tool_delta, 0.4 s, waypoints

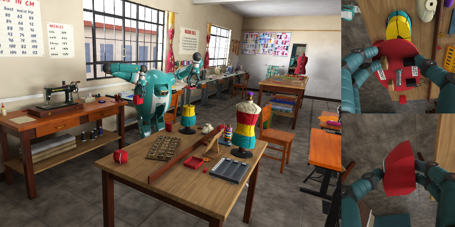R -254 418 1973, -13 98 -17, 77 -1 -64, 44, tips 0 -31 145, 12 29 146, -12 32 146. L 205 294 1974, -7 99 -7, 74 1 -68, 51, tips 0 33 145, 12 -39 146, -12 -32 146. Base. Camera 1492, 1 27 96, 100 -5 0

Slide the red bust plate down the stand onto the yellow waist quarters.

R500500500500500500486t500516496i500488497m500485496 L507500563500500500485t500465487i500530492m500526492
